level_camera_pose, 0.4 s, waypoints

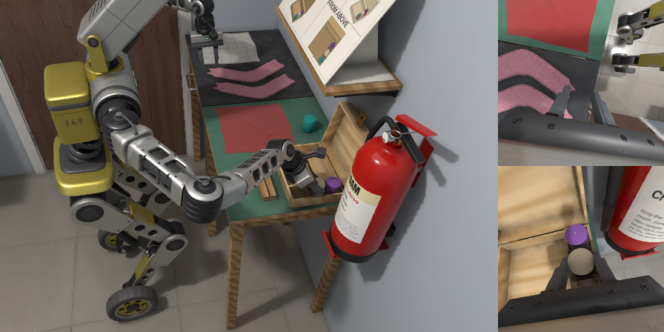R 259 930 831, 63 77 14, 22 0 -98, 43. L -93 858 1333, 12 98 -16, -98 8 -19, 40. Base. Camera 991, 4 72 69, 100 -6 0
R565733458563577514522500402043 L477714583512598484402508481040 B500500500

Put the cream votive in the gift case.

R565734458563577514522500402033
